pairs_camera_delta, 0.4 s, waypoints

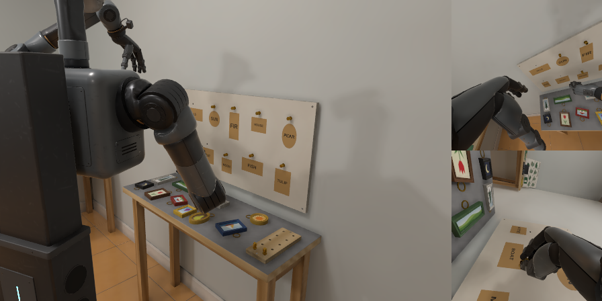R -107 16 1388, 54 23 81, -68 -44 58, 0, tips 16 40 123, 24 57 125, 6 55 124, -14 43 56. L -369 -322 1196, -2 96 26, -34 24 -91, 96, tips 17 13 122, 29 -106 123, 6 -107 125, -18 -107 121. Base. Camera 596, 2 -96 -26

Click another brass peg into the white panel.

R: position x=-18 y=-23 z=+39 rotation rx=+5.5 ry=+2.3 rz=-15.2 grip=+1 thumb thumb_x=+7 thumb_y=+38 thumb_z=-22 index index_x=-2 index_y=-26 index_z=-13 middle middle_x=+0 middle_y=-20 middle_z=-12 ring ring_x=+0 ring_y=-1 ring_z=+0 | L: position x=+0 y=+0 z=+0 | base forward=+0 left=+0 turn_left=+0.0
